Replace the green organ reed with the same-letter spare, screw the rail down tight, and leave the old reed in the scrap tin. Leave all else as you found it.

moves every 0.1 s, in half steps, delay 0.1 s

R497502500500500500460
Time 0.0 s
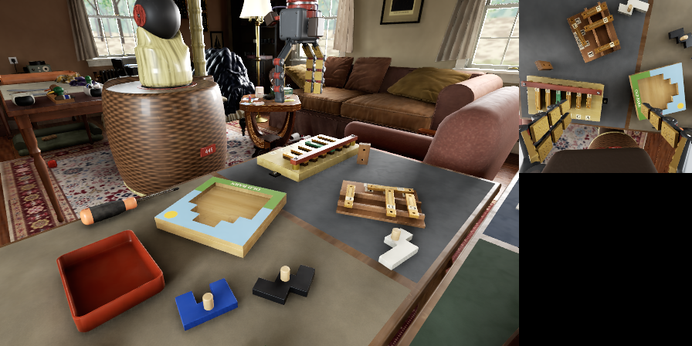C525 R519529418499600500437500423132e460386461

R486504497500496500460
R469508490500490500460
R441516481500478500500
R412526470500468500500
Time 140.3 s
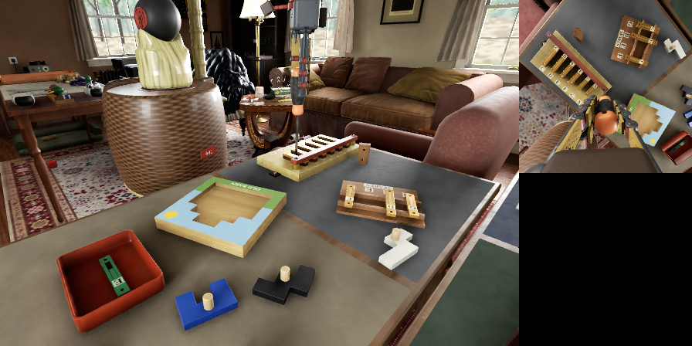C525 R522524424500600500509500400034e454388467

R498500507499376499500
R497502508497376500500
R495504507499374501500
R494508505500382500500
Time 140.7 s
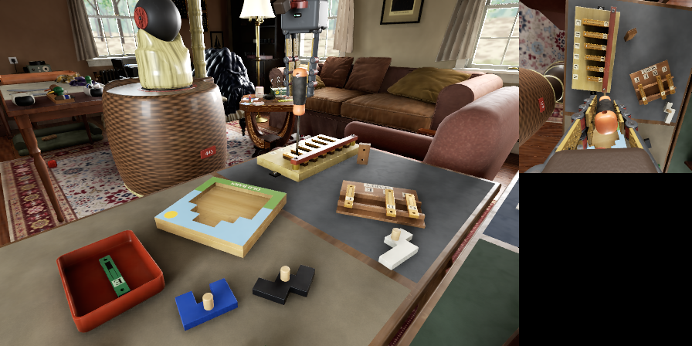C525 R522524426500600500583500445034e454388468

R494512503500424500500
R496516501500470500500
R497512503
hold
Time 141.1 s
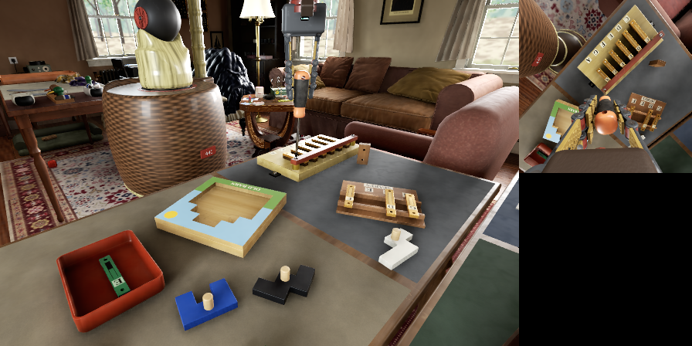C525 R522526427500600500600500498034e455388467

hold
R497512497501550499500
R500512494501600499500
R499512493501626499500
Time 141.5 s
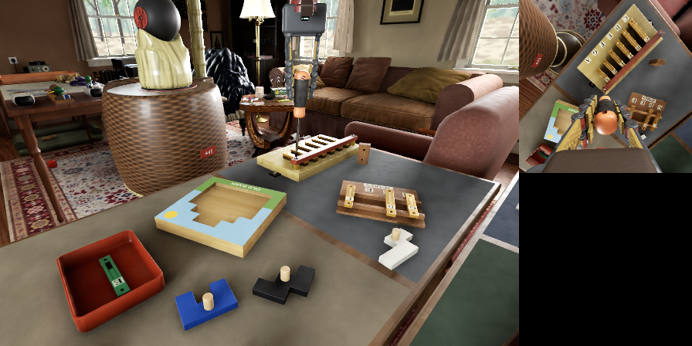C525 R522526426499600500599501487034e455388467

R497512494500628497500
R495512494500628497500
R493514493500626497500
R493512493500626497500
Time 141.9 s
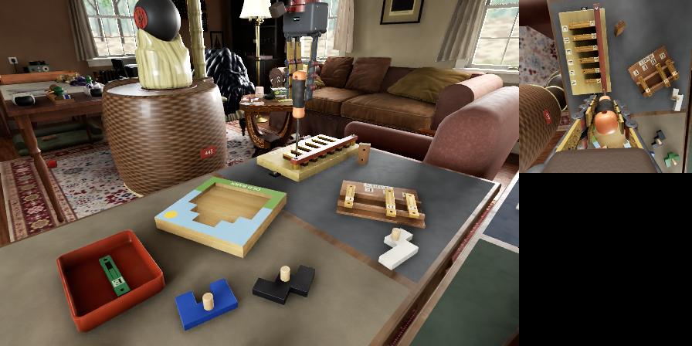C525 R522526425499600500553500415034e456389466

R492512494501628499500
R490512495499628499500
R487514498499628499500
R487514501499628499500
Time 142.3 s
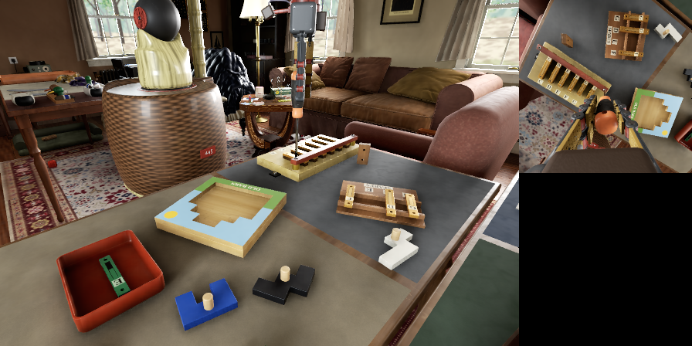C525 R522526424499600501467501406034e456389466

R487514501499628499500
R489514502500628500500
R489514502500628500500
R490514504500628500500
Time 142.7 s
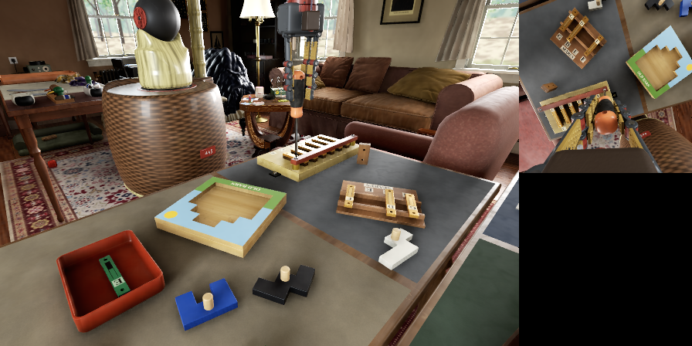C525 R520526424500600500406500467034e455388466

R490514507500626500500
R491512508500626500500
R493512510500628500500
R495512510500628500500
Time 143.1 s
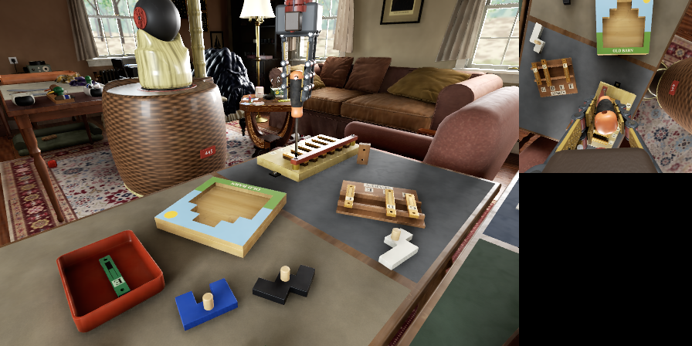C525 R519526425500600500415500553034e454388467

R497512508500628500500
R498514507503628500500
R500512506503620500500
R498502504501580499500
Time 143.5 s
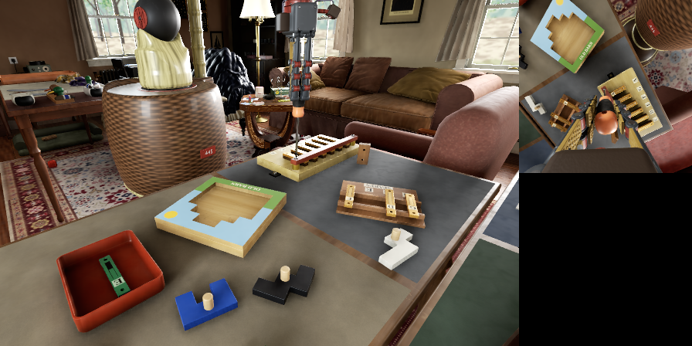C525 R519526426500600500488500599034e454387467

R496492504500528500500
R493490501500462500500
R492490497500408500500
R493496493500380500500
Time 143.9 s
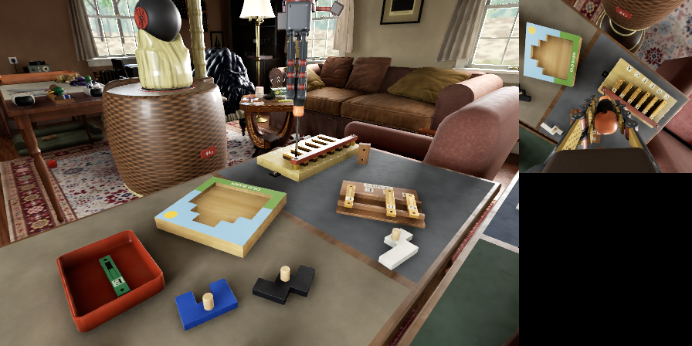C525 R520525427500600500511500599034e453387468

R495498491500374500500
R497500491500374500500
R497500491499374499500
R499500493499374499500
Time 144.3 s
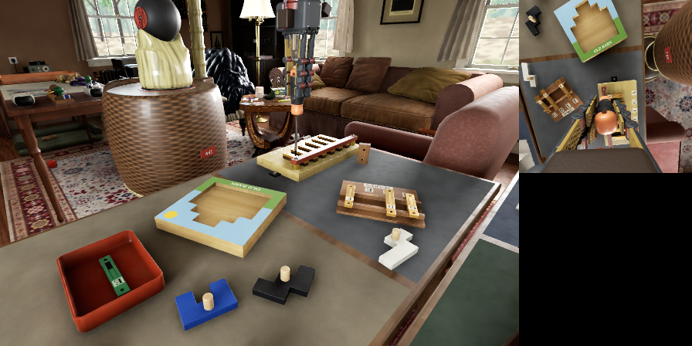C525 R519525425500600500431500572034e452387468

R497500494497376500500
R500500494499376501500
R503500494500374500500
R506500497500374500500
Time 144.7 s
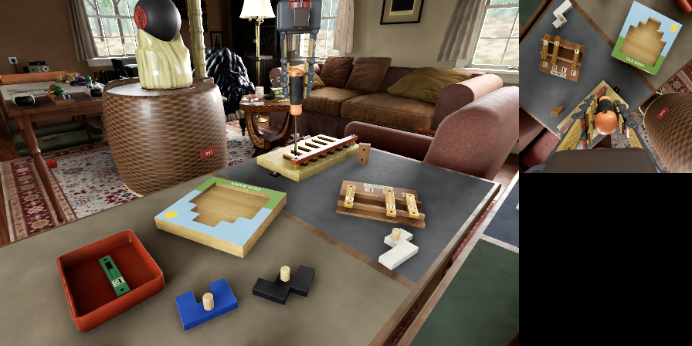C525 R519525424500600500400500491034e453387467

R504500499499374499500
R503500500497374500500
R504500502500374500500
R504500504500374500500
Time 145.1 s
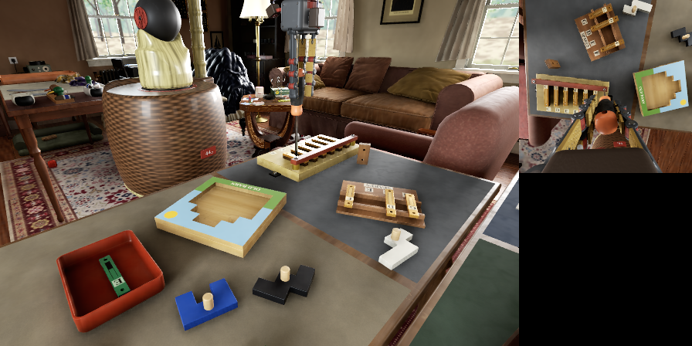C525 R521525424500600500445500416034e454387467

R504500504500376500500
R501500504499376499500
R500500506499374499500
R498500507499374499500
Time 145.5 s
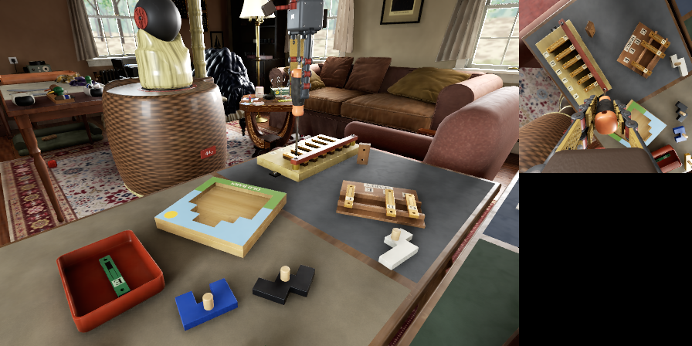C525 R522525425500600500531500405034e455387467

R497502508497374500500
R495504507497374500500
R494508505500382500500
R496512504500424500500
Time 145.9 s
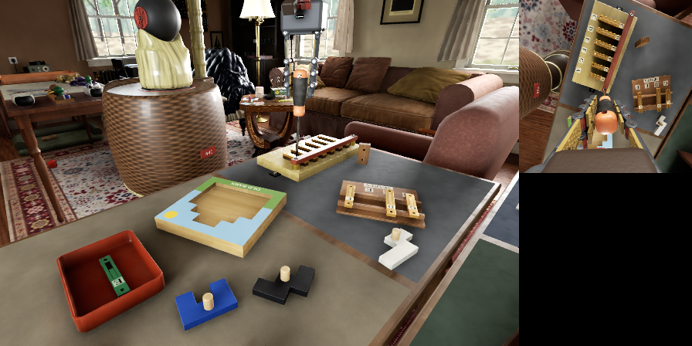C525 R522525426500600500594500465034e454387467

R496516501500478500500
R499514499501546499500
R499514496501596499500
R499512493501622499500
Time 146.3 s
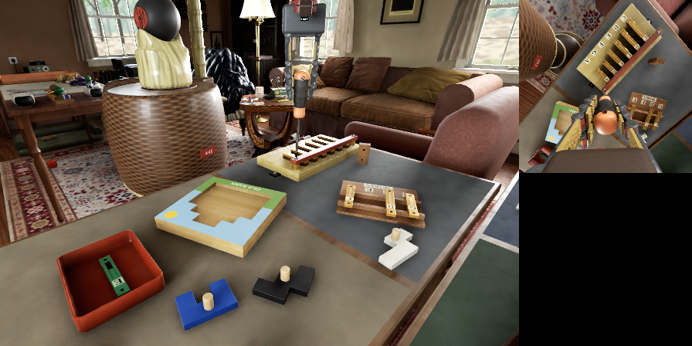C525 R522526426500600500599500485034e455388467

R499512493501626499500
R496512493501628499500
R495512494500628497500
R492512494500628497500
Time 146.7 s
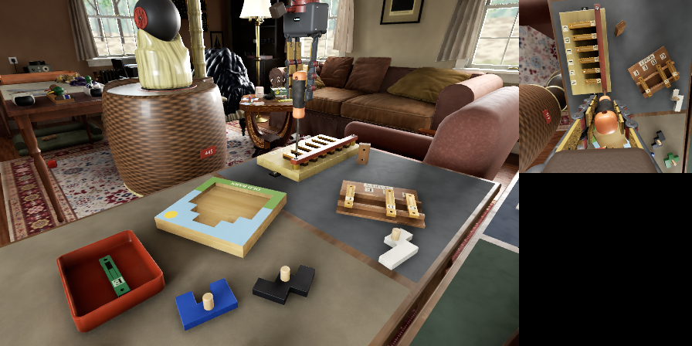C525 R522526425499600501553501415034e456388466

R490512495499628499500
R489512497500628500500
R489512497500628500500
R487512498500628500500
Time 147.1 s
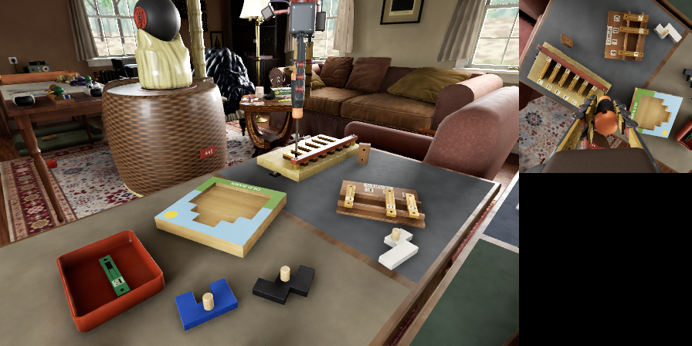C525 R522526424500600500467500406034e456388466

R487512501500628500500
R487514504500628500500
R488514505500628500500
R488514505500630500500
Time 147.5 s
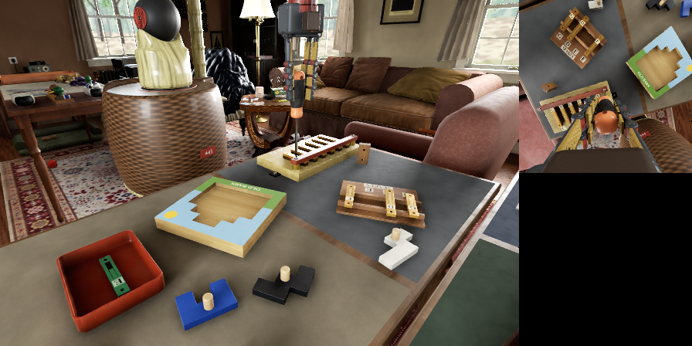C525 R520526424500600501406500466034e455388466

R490514507500626500500
R491514505500600500500
R493514504500570500500
R494514503500554500500
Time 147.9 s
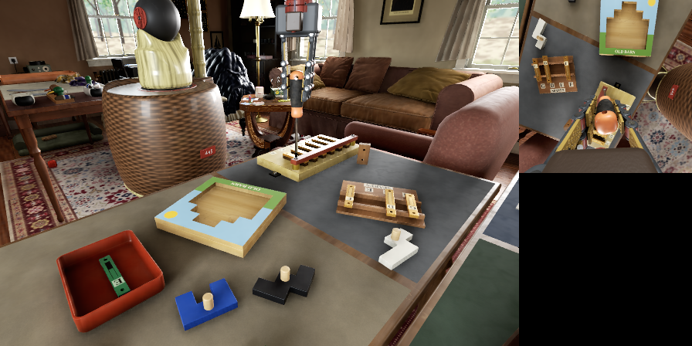C525 R519526425500600500410500543034e454387467

R496514504500550500500
R497500500500502500500
hold
hold
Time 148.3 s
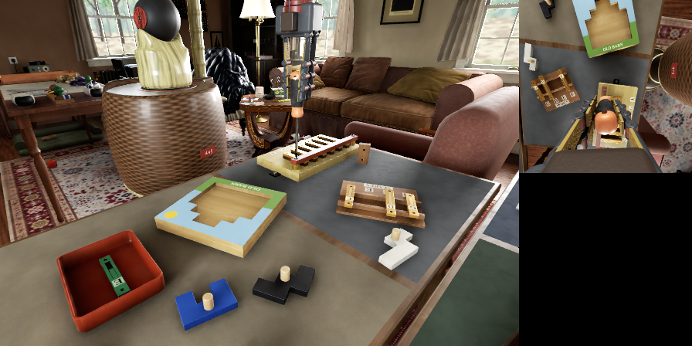C525 R519526425500600500421500561034e454387467

hold
hold
hold
R497494500
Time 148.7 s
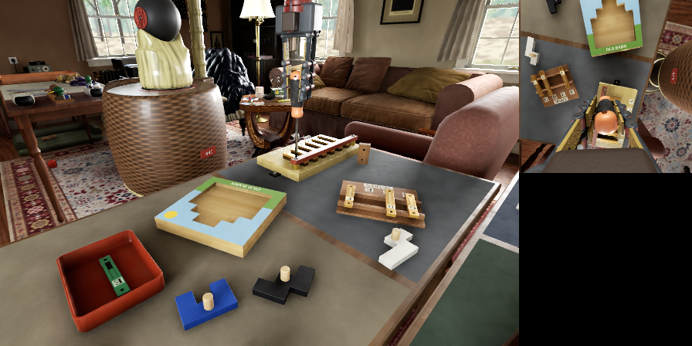C525 R519526425500600500418500558034e454387467

R494488500500494500500
R494488497499454499500
R497492494499406499500
R502498493499380501500
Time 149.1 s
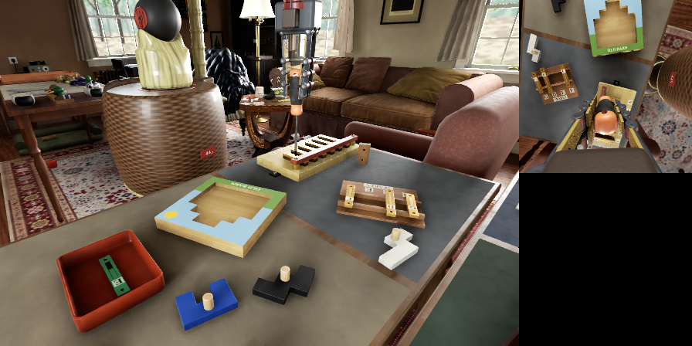C525 R519525425500600500412500547034e452386468

R505500493499376501500
R506502495499376501500
R503500497499376499500
R503500500499374499500
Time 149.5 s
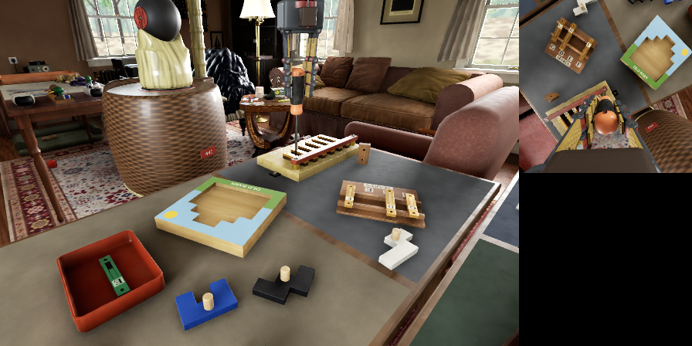C525 R520524424500600500407500463034e454387467

R503498500499374499500
R504498502499374501500
R504500504499374501500
R503502506499374501500
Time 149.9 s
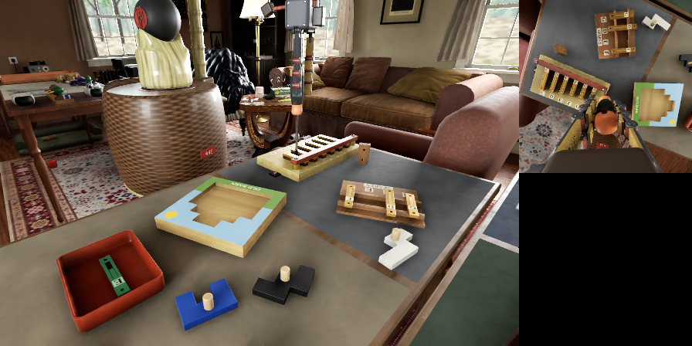C525 R521524424500600500471500404034e454387467

R501500507500376500500
R498500507500376500500
R498500507499374499500
R495500507499374499500
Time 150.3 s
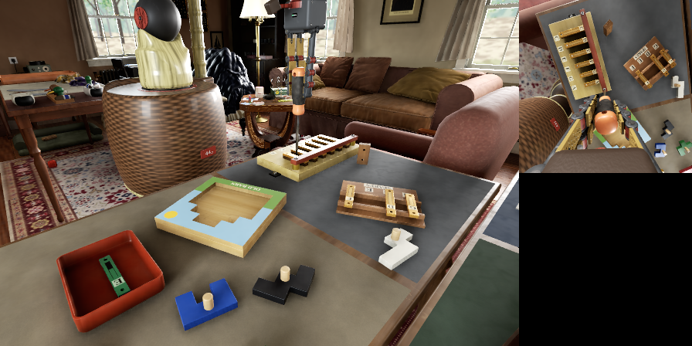C525 R522524425500600500557500418034e455387467

R495500507497374500500
R494500505499374501500
R493500504499374501500
R491500503500376500500
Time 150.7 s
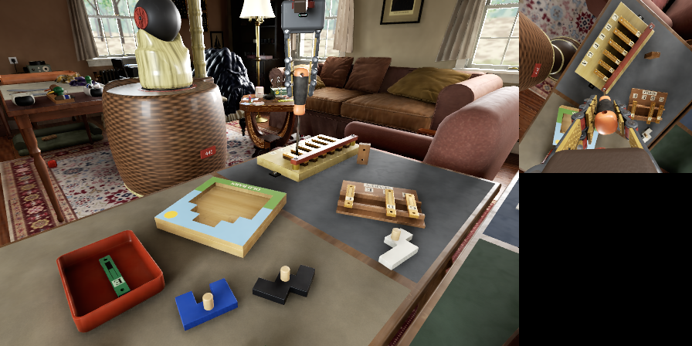C525 R522524426500600500600500494034e454387468

R489502502499380499500
R490502501499406499500
R494502500500438500500
R497502500499468501500
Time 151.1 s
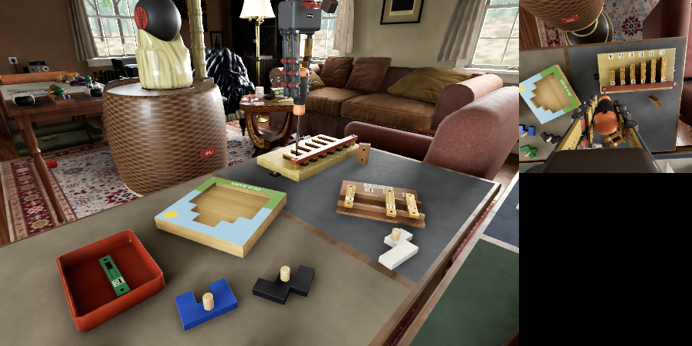C525 R520525427501600500573500568034e453386468

hold
hold
hold
hold
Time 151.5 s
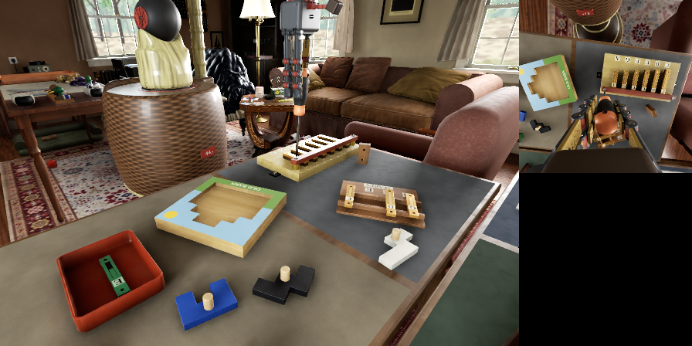C525 R521525427500600499563501578034e453387468

hold
R494500500501502499500
R494500500503506500500
R496502498501514499500
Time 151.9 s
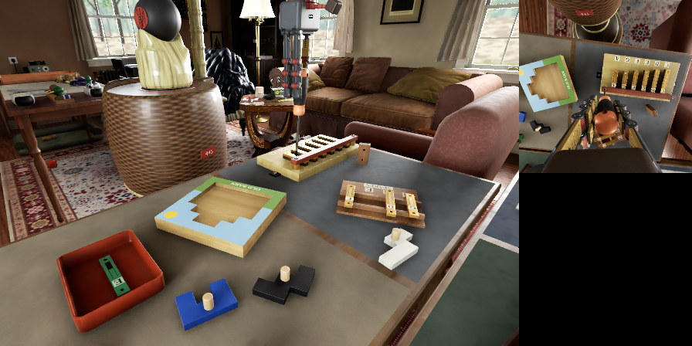C525 R520525427500600500564500577034e453386468

R499506499500520500500
R499512501500516500500
R499516501500514500500
R499512501500550500500
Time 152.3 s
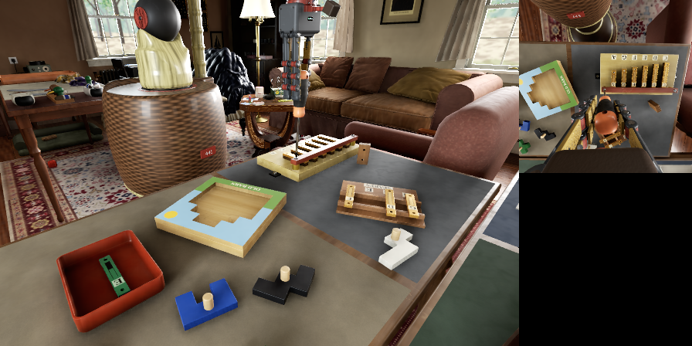C525 R521526427500600500572500569034e454387468

R501512499503594500500
R503512497503620500500
R502512496503624500500
R500512497501624499500
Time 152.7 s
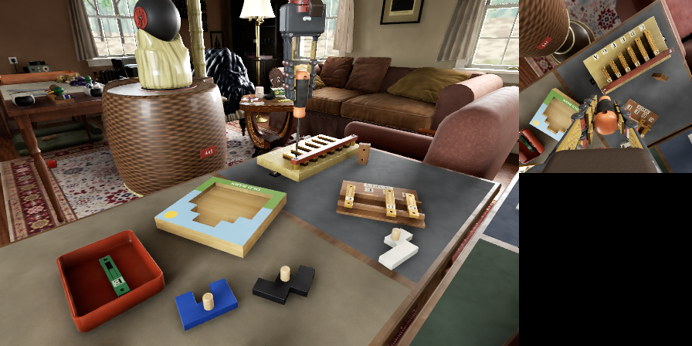C525 R522526426500600500599500511034e455387467

R499512496501626499500
R497512494501626499500
R497512494501626499500
R495510494501624499500
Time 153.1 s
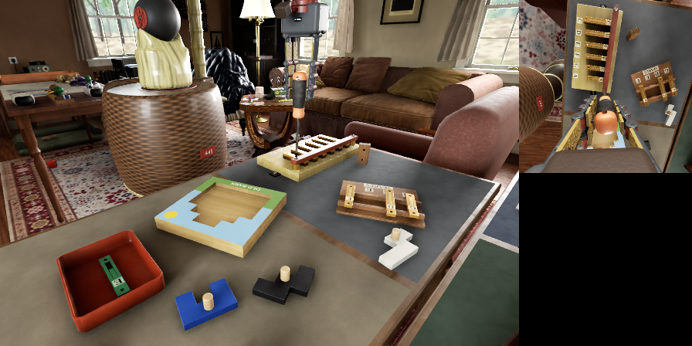C525 R522526425500600501572501430034e456388466

R495510494500624500500
R493510495500600500500
R499500501500468500500
R497500503
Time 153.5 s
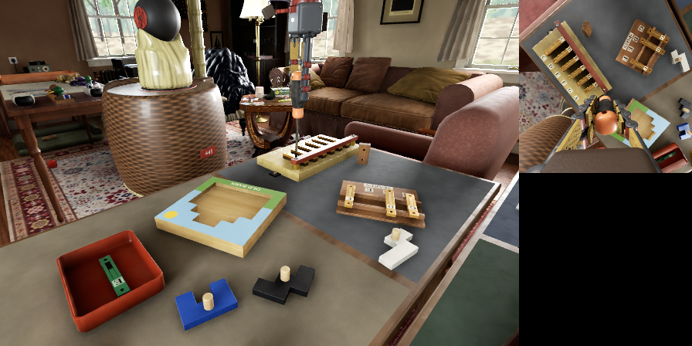C525 R522526424499600501514501401034e456388465

hold
hold
hold
R497500500500502500500
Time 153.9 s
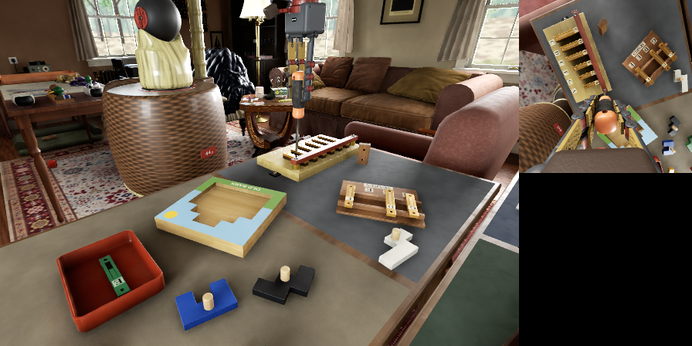C525 R522526425500600501539501408034e456388466

R497498500500510500500
R499492501
R503482506500496500500
R516476520500472500500
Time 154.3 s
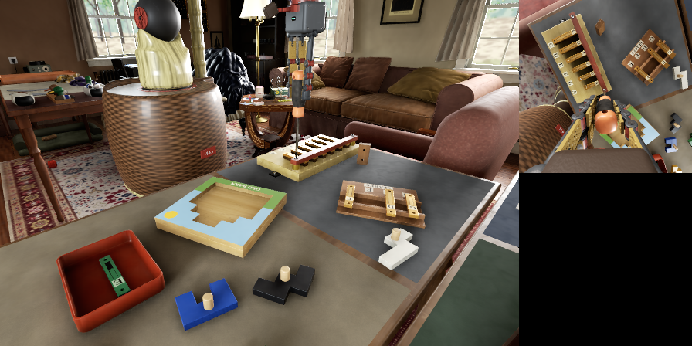C525 R522525425500600501535501406034e456387466

R531476537499450499500
R548484554499426499500
R560492565499410499500
R565498570500402500500
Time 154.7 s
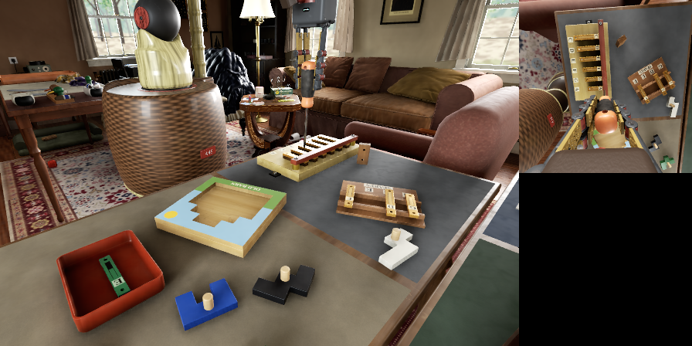C525 R530521433500600500570500429034e456386469

R565498573500398500500
R565496573501398499500
R564496572500398497500
R564496572501398499500
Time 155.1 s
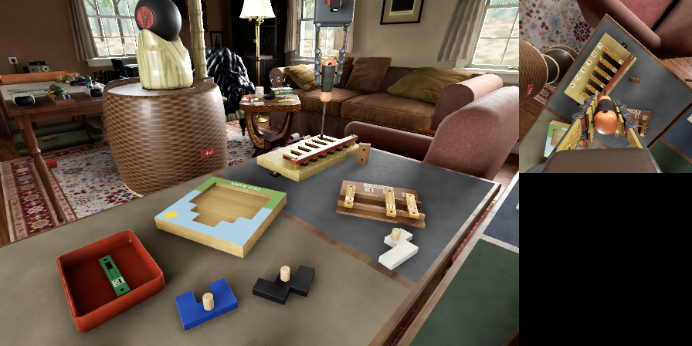C525 R544521448499600499600501493034e463388473

R565496573501398499500
R565496573501398499500
R564498572501400499500
R557500564501408499500
